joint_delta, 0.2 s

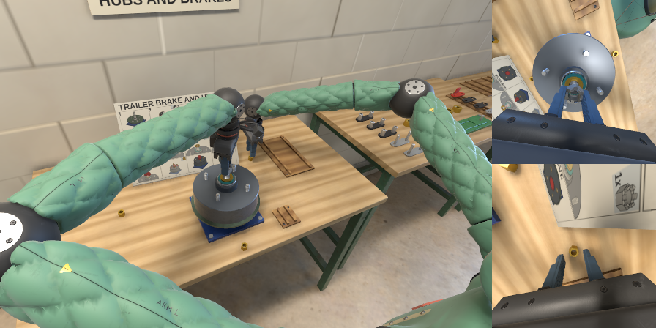R joints 111 12 -120 75 -62 72 -34, 904 49 47, 0 0 -100, 100 -5 0, 35. L joints 128 51 -115 114 113 -86 114, 678 240 204, 0 0 -100, -84 55 0, 29. Torso joints 494. Base. Camera 98 456 757, 68 -33 -66, -39 -92 6

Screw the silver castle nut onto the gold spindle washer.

L497500499501497503501490 B500500500
